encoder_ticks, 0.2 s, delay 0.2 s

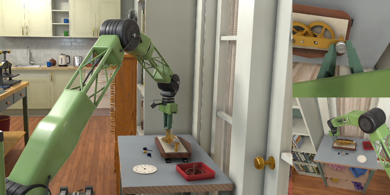R joints -11 40 84 0 55 30, 933 175 87, 0 0 -100, 32 95 0, 25. Torso joints 535. Base. Camera -353 -889 526, 72 68 -16, 69 -72 1
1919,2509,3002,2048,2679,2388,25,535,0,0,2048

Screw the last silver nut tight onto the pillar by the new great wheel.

1919,2509,3001,2045,2680,2811,11,535,0,0,2048
